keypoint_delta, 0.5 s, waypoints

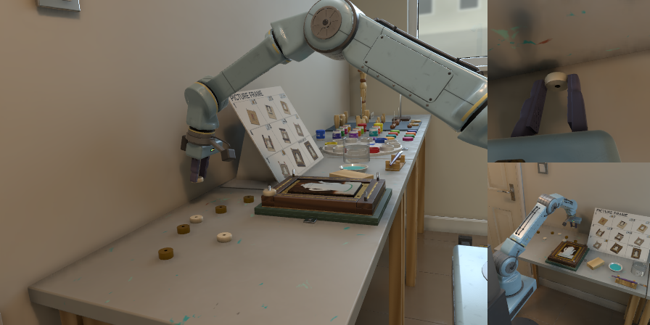R -134 224 959, -24 96 11, -45 -1 -89, 28. Base. Camera 304, -1 20 98, 100 7 0

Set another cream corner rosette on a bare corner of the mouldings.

R650479530489500475514500524 B500500500
